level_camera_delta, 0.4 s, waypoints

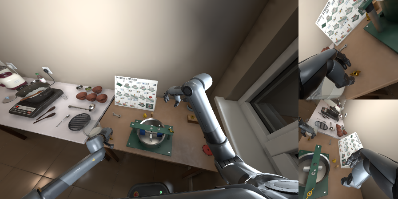R 134 450 411, 0 100 1, -70 -1 72, 44, tips 17 16 124, 26 77 125, 6 77 125, -13 40 67. L -308 749 325, -16 98 7, -7 6 -100, 34, tips 17 -22 123, 26 -72 124, 6 -72 124, -13 -40 66. Base. Head -4 46. Camera 799, 0 72 70, 100 0 0

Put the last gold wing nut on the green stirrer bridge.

R500499500500500500501t500500500i500500500r500500500 L501531502500493500500t500500500i500500500m500500500r500500500 B500500500 E496497
